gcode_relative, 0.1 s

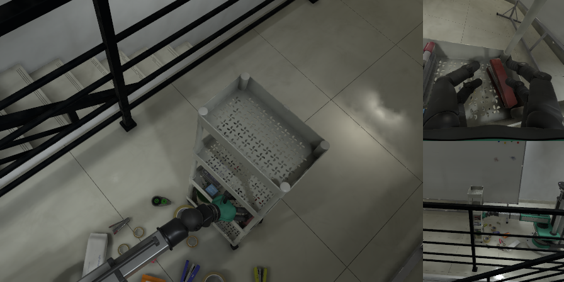R 999 -132 355, 86 -25 -44, -10 -94 34, 45, tips 18 -31 146, 18 31 146, -18 31 146, -18 -31 146. Camera 569 -235 1631, 35 25 -90, 74 -66 10

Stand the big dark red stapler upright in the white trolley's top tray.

G91 G1 X4.8 Y-2.8 Z-1.4 A-1.9 B1.0 C1.5 S46.0
